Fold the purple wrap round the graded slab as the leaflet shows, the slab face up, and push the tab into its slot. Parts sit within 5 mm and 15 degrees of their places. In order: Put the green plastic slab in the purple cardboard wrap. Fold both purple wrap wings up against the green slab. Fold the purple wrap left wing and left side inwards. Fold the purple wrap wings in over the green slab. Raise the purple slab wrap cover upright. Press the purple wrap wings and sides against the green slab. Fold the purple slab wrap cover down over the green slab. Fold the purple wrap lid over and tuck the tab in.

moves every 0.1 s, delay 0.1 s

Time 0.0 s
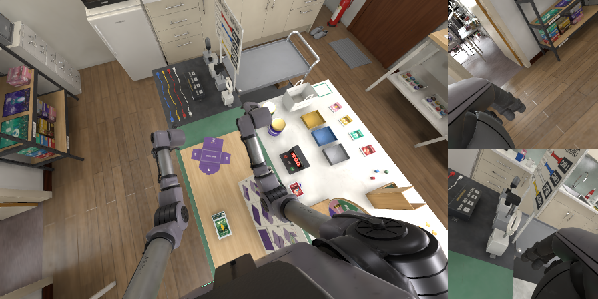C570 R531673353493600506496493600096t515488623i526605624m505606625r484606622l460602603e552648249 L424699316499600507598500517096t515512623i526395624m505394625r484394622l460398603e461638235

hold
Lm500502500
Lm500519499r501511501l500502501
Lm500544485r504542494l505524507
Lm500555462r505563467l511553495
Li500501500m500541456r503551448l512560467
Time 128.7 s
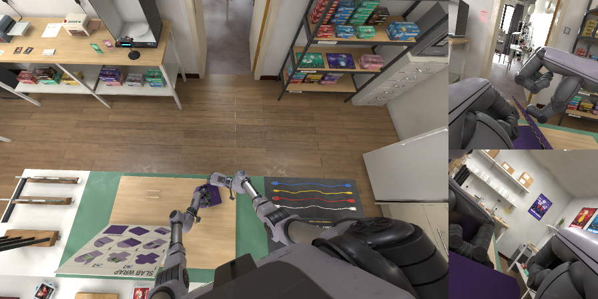C570 R473742282443581514422441520009t515517608i522542564m505540564r489538559l473536554e548654232 L476746263576558530524518404024t516498624i522458564m505460563r485407622l473464554e455654187

R495503498 Lr500502500
R496503499 Lt500499500r500501500
Lt500497500
Lt500499500r500500499
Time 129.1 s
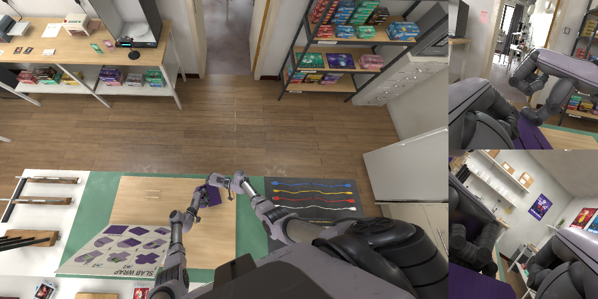C570 R471743281443581514422441520009t515517608i522542564m505540564r489538559l473536554e546653234 L476746263576558530524518404024t516498625i522458564m505460563r485407622l473464554e455654187

Lt499502499
hold
Lt500501500r500501501
Lt500497500r500501502
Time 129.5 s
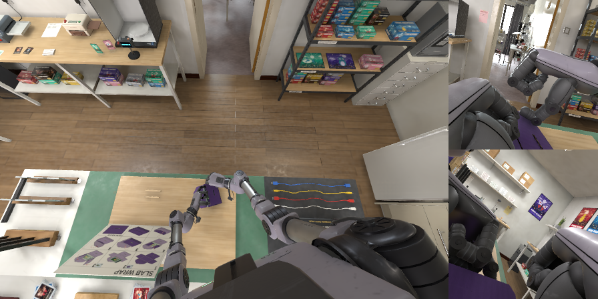C570 R471743281443581514422441520009t515517608i522542564m505540564r489538559l473536554e546653234 L477747263576558529524518404024t516498624i522458564m505460563r485406621l473464554e455654187

L499501499
L496498497503500501500t500499500r500501502
L493496496506500502500t500503500r500501501
R499500499 L489495496r500501500
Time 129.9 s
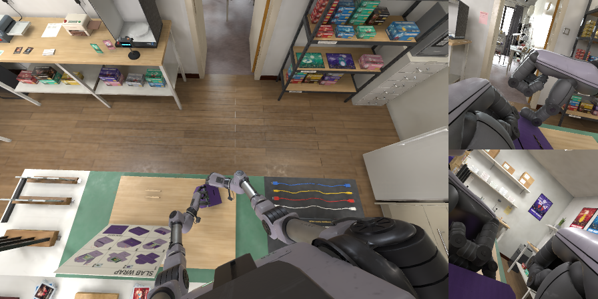C570 R471743281443581514422441520009t515518608i522542564m505540564r489538559l473536554e546653234 L476746262575558531523520405022t516496624i522458564m505460563r485407623l473464554e455654187

L486496496502500500500t500502500r500500499
R499502499 L480496494
R498504499 L478497493500501501500r500499499
R497504499501500501500 L483501494498503504500
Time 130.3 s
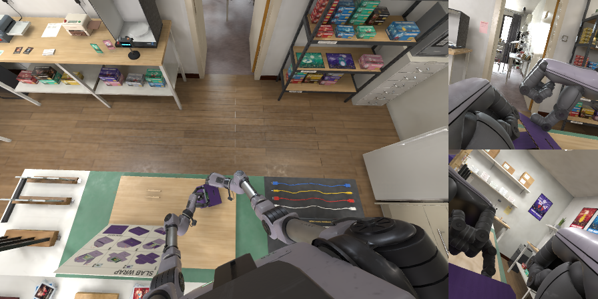C570 R471743281443581514422441520008t515518608i522542564m505540564r489538559l473536554e546653234 L469744260575558533523524406025t516499624i522458564m505460563r485407622l473464554e451654184

R498503499 L491504497497506506500
R499502499 L494505499498507508500
R498502499 L495506499498507508500
R497503498 L499508499497507507500
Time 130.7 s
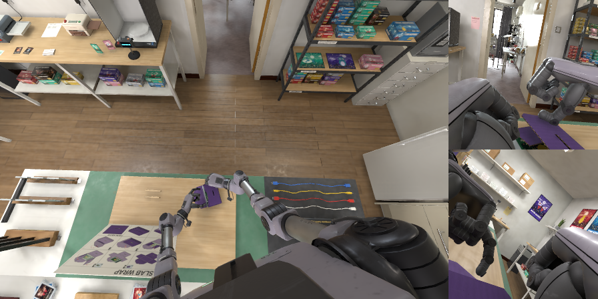C570 R470744281442580515422441519008t515518608i522542564m505540564r489538559l473536554e545653237 L464746258572565526514523404025t516499624i522458564m505460563r485407622l473464554e449654183

R497504498 L501508501498507506500
L501505501499504504500
L500502500
R499501498500500502500
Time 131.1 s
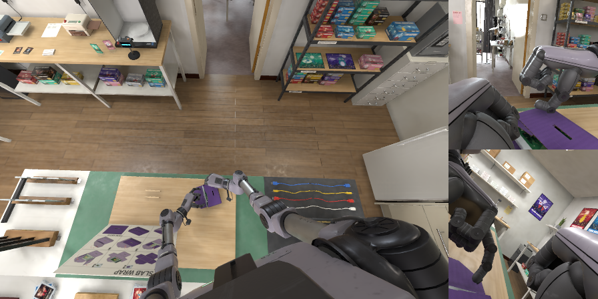C570 R469745280443581515421441519009t515518608i522542564m505540564r489538559l473536554e544652239 L464749258568571518504521402024t516499624i522458564m505460563r485407622l473464554e449654186

hold
hold
hold
hold
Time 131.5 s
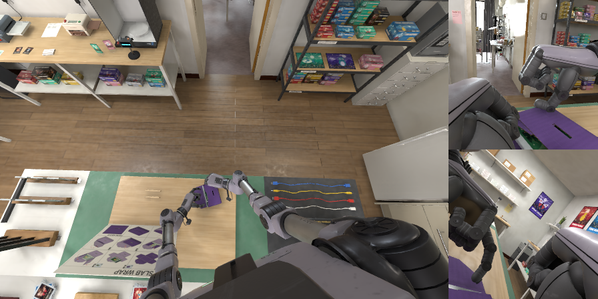C570 R469745281444581515421442520008t515518608i522542564m505540564r489538559l473536554e544652238 L464749258567572518504521402024t516499624i522458564m505460563r485407622l473464554e449654186

Lt499502500r500505500
Lt501487500r501513500
hold
hold
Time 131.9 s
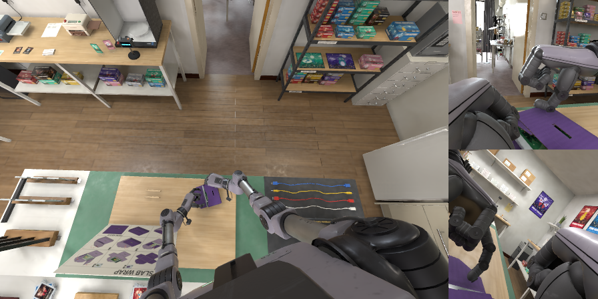C570 R469746281444582515421442520008t515518608i522542564m505540564r489538559l473536554e544652238 L464749258567572518504521402019t516493625i522458564m505460563r486415622l473464554e449654186

Lt501497500
Lt500499500
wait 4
R499500497
hold
L498500499
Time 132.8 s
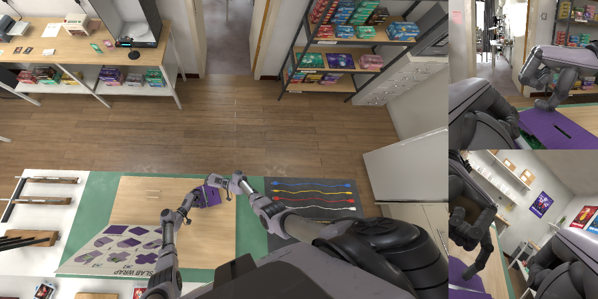C570 R469746281444582515421442520008t515518608i522542564m505540564r489538559l473536554e544652238 L464749258568572518504521402012t517486625i522458564m505460563r486420622l473464554e449654186

hold
L499499500
hold
L499500502499500500500
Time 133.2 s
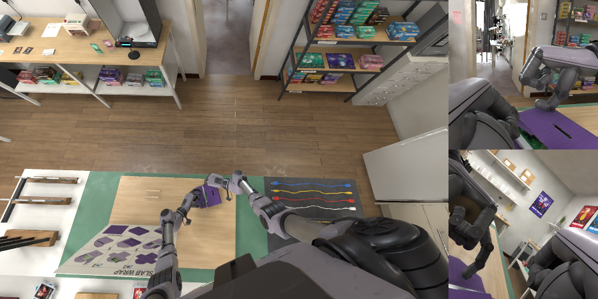C570 R469746281444582515421442520008t515518608i522542564m505540564r489538559l473536554e544652238 L464749258567572518504521402012t517486625i522458564m505460563r486420622l473464554e449654185

R500498498 L495498516498500498500
R500496499 L493496530497501496500
R500496500 L498498530497501497500
R500498499500499503500 L505503522
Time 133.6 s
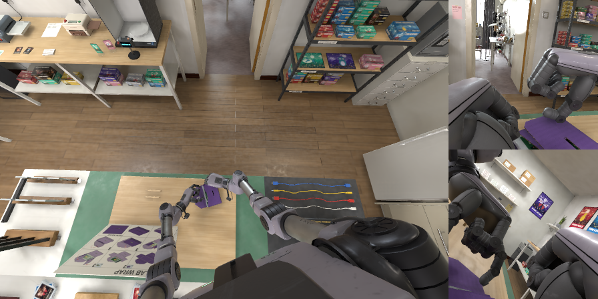C570 R469745281443581515421442520009t515518608i522542564m505540564r489538559l473536554e544653238 L462748266570570515504518402012t517486625i522458564m505460563r486420622l473464554e448654192

R501499499 L511505511
L513503507
L513502502
L510501501t500499499
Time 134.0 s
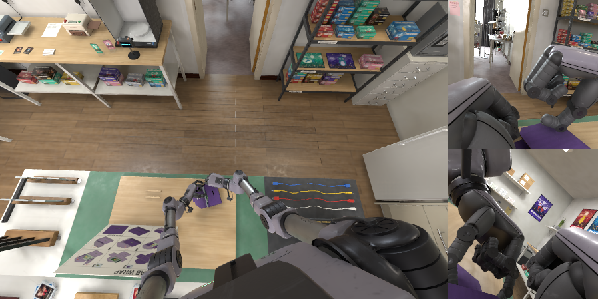C570 R469744281442580514422440519008t515518608i522542564m505540564r489538559l473536554e544653239 L467749271571569514504517401012t517486624i522458564m505460563r486420622l473464554e448653201

L506501500t500504499
Lt500503499
Lt500501499
Lt500499499
Lt500498499
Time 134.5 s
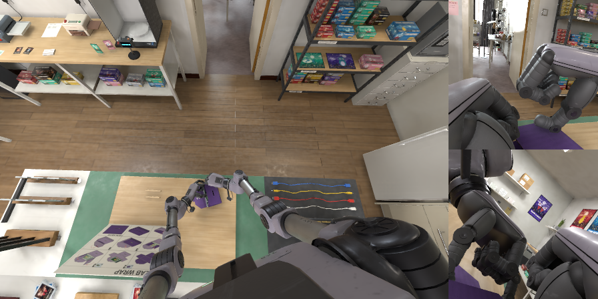C570 R469744281442580514422440519008t515518608i522542564m505540564r489538559l473536554e545653239 L469749271570570514503517401013t517487623i522458564m505460563r486420622l473464554e450653201

Lt500497499
Lt501495500
Lt504475499
Lt505465494
Lt505465492
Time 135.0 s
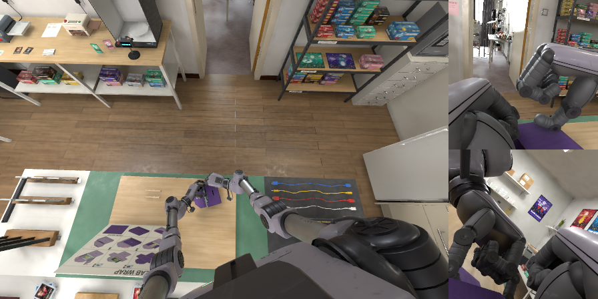C570 R469744281442580514422440519008t515519608i522542564m505540564r489538559l473536554e545653239 L469749271570570514503517401000t519474623i522458564m505460563r486419622l473464554e450653201

Lt505466488
Lt504477490r501506499
Lt502490495r501512498
Lt499506500r501515498
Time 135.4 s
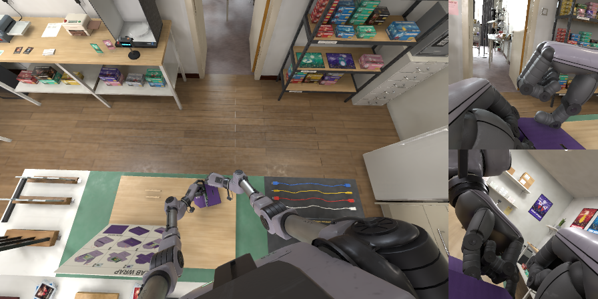C570 R469744281443581514422441519008t515519608i522542564m505540564r489538559l473536554e545653238 L469750271570570514503517401000t522451619i522458564m505460563r486412622l473464554e450653201

Lt498516502
Lt498516501
hold
Lt500498501
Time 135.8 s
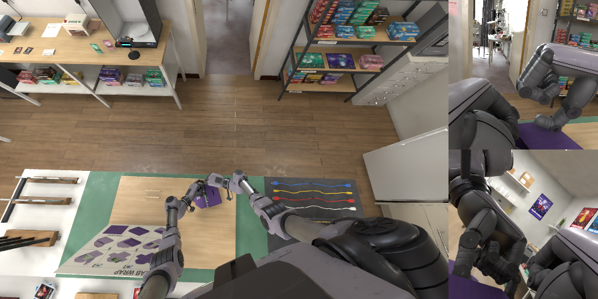C570 R469744281443581514422441520008t516519608i522542564m505540564r489538559l473536554e544653238 L469749272570570514503517401000t520468621i522458564m505460563r486422621l473464554e450653201

Lt501495501r500503499
L499500499501499501500t501495501
L499501498504496502500t501498500
L500503497507494503500r500503500
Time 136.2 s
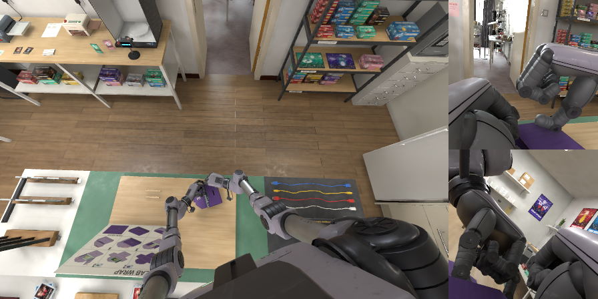C570 R469744281442581514422441519008t515518608i522542564m505540564r489538559l473536554e544653238 L469749272570570516504518402000t520467623i522458564m505460563r487423620l473464554e450653201

L500503497508493503500t500499500
L499502497506494503500
L499500499499497500500
L498498501492500496500
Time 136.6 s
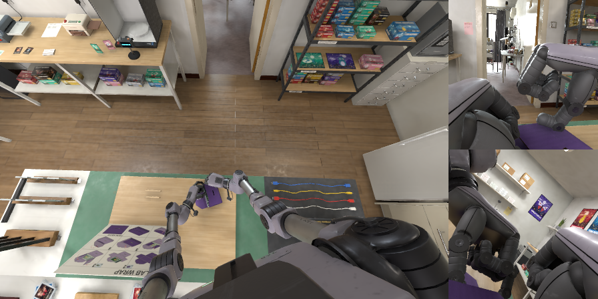C570 R469744281442580514422440519008t515518608i522542564m505540564r489538559l473536554e544653238 L469750271565571528512527405000t520467623i522458564m505460563r486422621l473464554e449654199

R500499499 L497496502490502495500
L495496501490502496500t500499500
L489497499494503498500
L483497495499504500500t500499501
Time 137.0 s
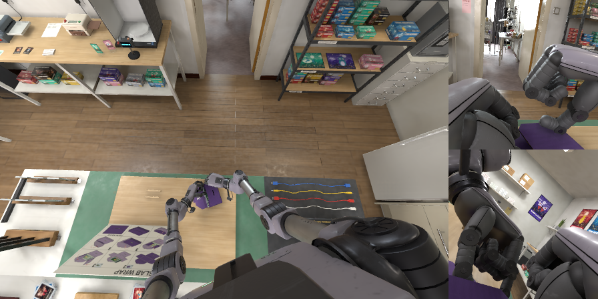C570 R469744281442580514422440519008t515519608i522542564m505540564r489538559l473536554e545653238 L467749271570569517510513401000t520468623i522458564m505460563r487423621l473464554e452654197

R499501499 L479497490503505501500r500502500
R499502499 L485497485504504502500t499501501
R499503499 L499499475502500502500
R499503499 L513501466501497502500
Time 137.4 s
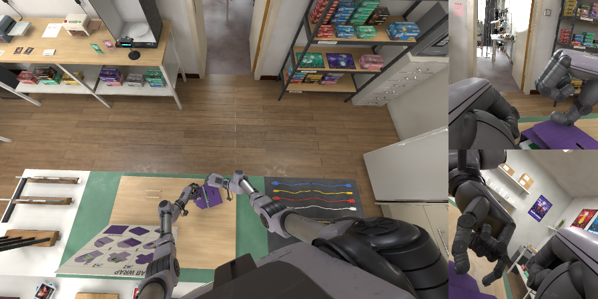C570 R469745281442580514422440519008t515518608i522542564m505540564r489538559l473536554e544652239 L460747266569570515504517401000t520468624i522458564m505460563r487425621l473464554e447654195

L517503466501497502500
L512504476500497502500
R499501499 L505502487
hold
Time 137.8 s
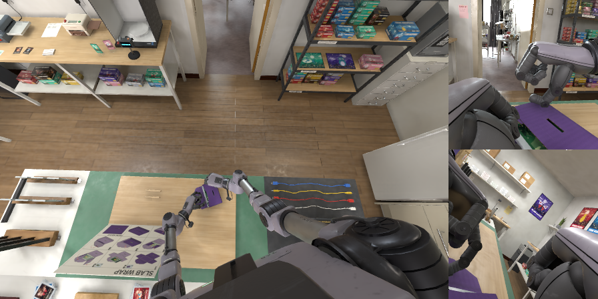C570 R469745281443581514422441520008t515519608i522542564m505540564r489538559l473536554e544652240 L466749254567572518508517402000t519469625i522458564m505460563r487425621l473464554e453654180

hold
hold
L504500499496506500500
L507499498491511501500
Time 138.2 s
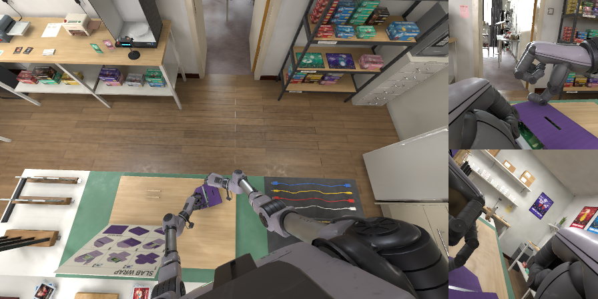C570 R469745281443581514421442520007t516519608i522542564m505540564r489538559l473536554e544652240 L466749253567572517507516402000t519468625i522458564m505460563r487425621l473464554e453654179

L507498502490511502500
L505499504492508501500
L504499505
L505500504
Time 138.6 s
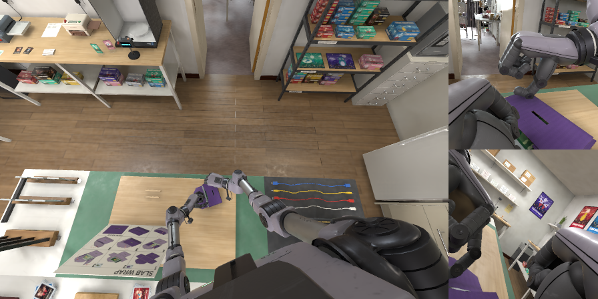C570 R469745281444581514421442520007t516520608i522542564m505540564r489538559l473536554e543652240 L469748253567574499493504400000t519469625i522458564m505460563r487426621l473464554e456654182

L504500502
hold
L497498498500499502500
L492496497500499504500
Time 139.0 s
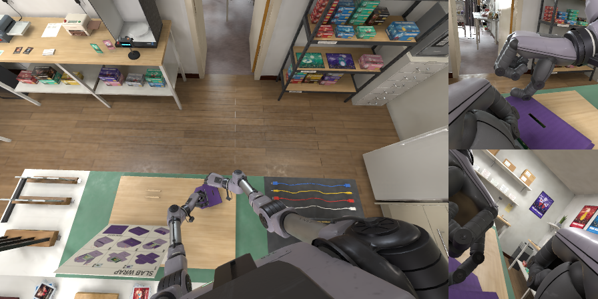C570 R469745281444582514421442520006t516520608i522542564m505540564r489538559l473536554e543652239 L470748254567574498493504400000t519469625i522458564m505460563r487426621l473464554e458654183

L492496497502503505500
L492496500504507506500
L493496501505509507500
L493496501505509507500
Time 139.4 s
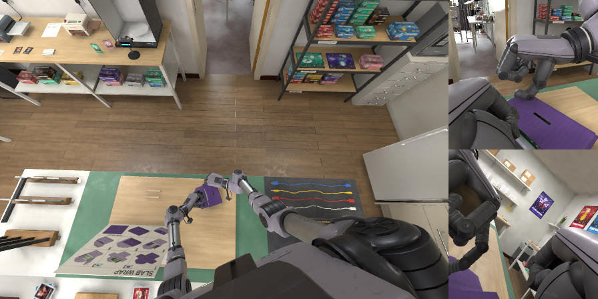C570 R469746281444582514421442520006t516520608i522542564m505540564r489538559l473536554e543652240 L467747254560580498487507401000t519469625i522458564m505460563r487426621l473464554e458654180

L493496501505510507500
L493495501506510507500
L492495501506510507500
L493496500506511507500
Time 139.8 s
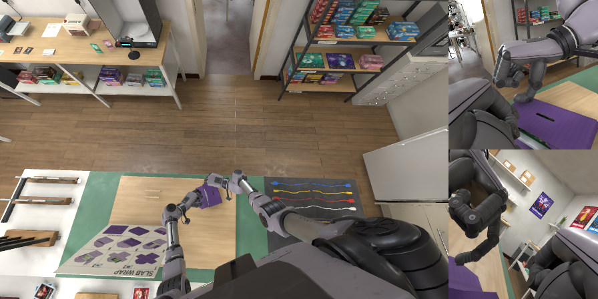C570 R469746281444581514421442520007t516520608i522542564m505540564r489538559l473536554e543652240 L464745254551586497471513405000t519468624i522458564m505460563r487425621l473464554e457654180

L492496502506511507500
L493496501505510507500
L493496501506510507500
L494496500505510506500
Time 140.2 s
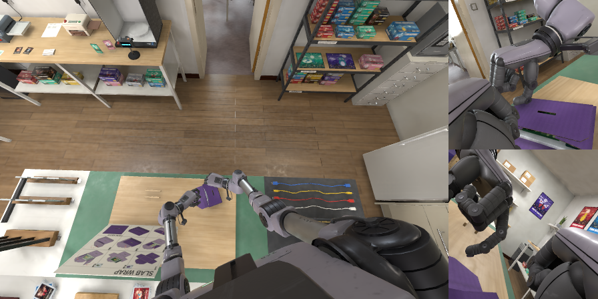C570 R469745281443581514421442520007t515520608i522542564m505540564r489538559l473536554e543652240 L460743255540592497455517413000t519469624i522458564m505460563r487425621l473464554e457654181

L495497500503506504500
hold
hold
hold
Lt500499499
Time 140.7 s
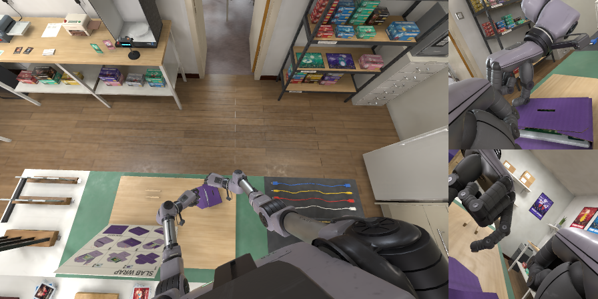C570 R469745281443581514421441520007t515520608i522542564m505540564r489538559l473536554e544652240 L458743255536593498447518417000t519469625i522458564m505460563r487426621l473464554e456654181

Lt500502500i499505512m500500501r500501499
Lt499515502i499500540m500499504r501514493
Lt497530502i501470559m500498507r502528477l500500502
Lt497535499i505438547m500499506r502530459l500499504
Lt498528497i505443521m500497507r501520459
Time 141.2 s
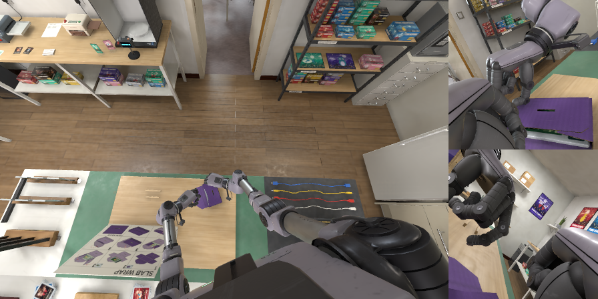C570 R469745281443581514421441520007t515520608i522542564m505540564r489538559l473536554e544652240 L458743255536593498447518417009t518482626i520458606m505459567r488441612l473464555e456654181

L500500500t498516497i503466500r500507473l500499503
Lt499508499i501486497
Lt500504499r500500494
Lr500499496
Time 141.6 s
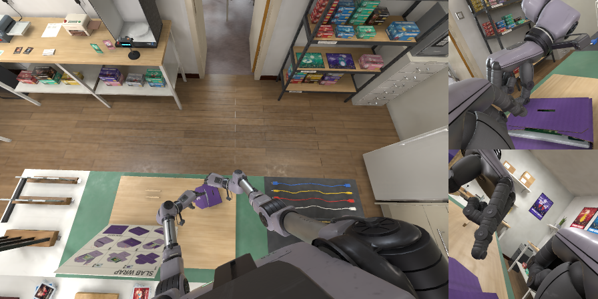C570 R468745281443581514421441520007t515520608i522542564m505540564r489538559l473536554e544652240 L458743255536593498447518417067t515511623i525401626m505456574r489461570l473463559e456654181

Lt500497501i500501500
L498500500501502502500t500493501i500505500
L497500500502505503500t499490501i499508500
L497499500502505503500t499490500i499507499
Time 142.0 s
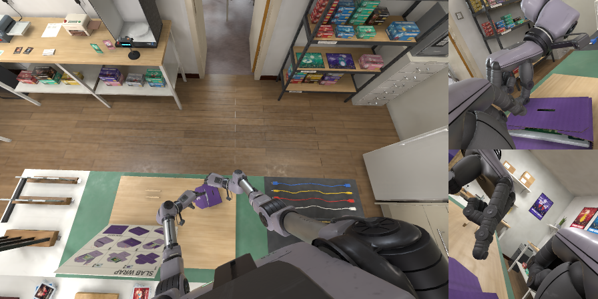C570 R468745281443581514421441520007t515520608i522542564m505540564r489538559l473536554e543652240 L458743255534594498446518418065t515509624i525402627m505456574r489460566l473462559e456654181

L497499500502505504500t500490498
L497500500502505504500t500489493i499505497
L497501501502505504500t501489488i500507493
L496501501502505504500t500490486i499509489
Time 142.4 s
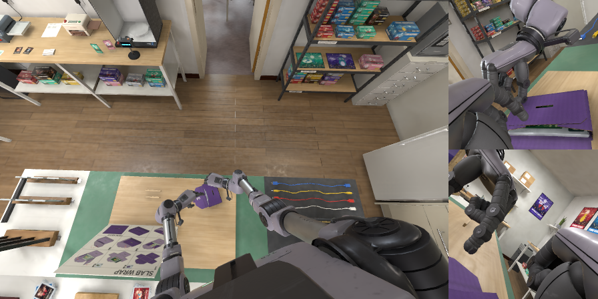C570 R469745281443581514421441520006t515520608i522542564m505540564r489538559l473536554e543652240 L457743255529596499439518423046t515494622i524410625m505456574r489460566l473462559e456654181

L496502500502506504500t500495493i499509487
L496502500502506503500t500496495i500504493
L496502501502505503500i500504495
L495503500502505504500t500498499i500502500
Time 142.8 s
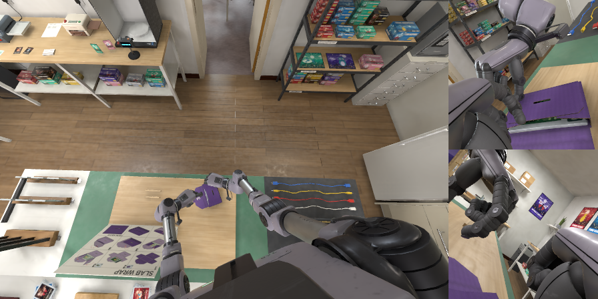C570 R468745281443581514421441520006t515520608i522542564m505540564r489538559l473536554e544652240 L455743255524597500432517429031t516485610i524422612m505456574r489460566l473462559e456654183

L496504499502505504500t500491498i499510496m500500497r500500497l500500498
L496504500502505504500t500499500i500501499m500501500r500501500l500500501
L496503501502505504500t500501500m500500501l500500501
L496504501502505503500r500500501
